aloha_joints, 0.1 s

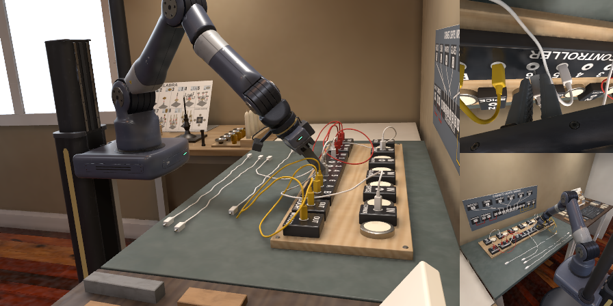R joints 24 55 72 48 39 -87, 657 -156 900, 51 28 -81, -48 88 1, 12. Torso joints 525. Base. Camera 815 -1194 1187, -34 91 -22, 94 33 -7
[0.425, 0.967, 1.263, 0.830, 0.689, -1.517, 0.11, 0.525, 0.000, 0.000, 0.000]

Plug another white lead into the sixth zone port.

[0.425, 0.976, 1.264, 0.839, 0.682, -1.529, 0.00, 0.525, 0.000, 0.000, 0.000]
